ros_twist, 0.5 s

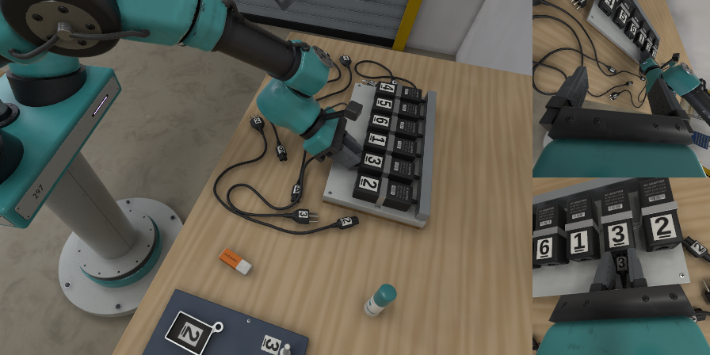R 815 2 59, 81 -12 -57, -15 -99 0, 22. L 627 280 236, 71 -36 -60, 6 -83 56, 94. Camera 717 -462 580, -10 58 -81, 98 18 0

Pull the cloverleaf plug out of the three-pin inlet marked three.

right_twist: {linear: {x: -0.045, y: 0.006, z: 0.004}, angular: {x: 0.00, y: 0.00, z: 0.00}}
right_gripper: {position: 0.001}
left_twist: {linear: {x: 0.000, y: 0.000, z: 0.000}, angular: {x: 0.00, y: 0.00, z: 0.00}}
left_gripper: {position: 0.094}
